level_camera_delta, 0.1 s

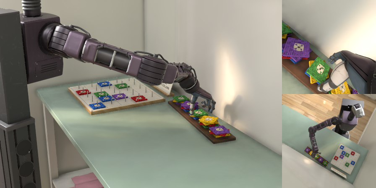R 232 670 1639, 0 100 0, 93 0 36, 69, tips 12 -2 104, 20 80 105, 5 80 105, -8 34 55, -18 33 50. Base. Camera 717, 0 34 94, 100 1 0

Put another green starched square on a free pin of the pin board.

R500508500500500500501t500500500i500500500m500501500r500500500l500500500 B500500500
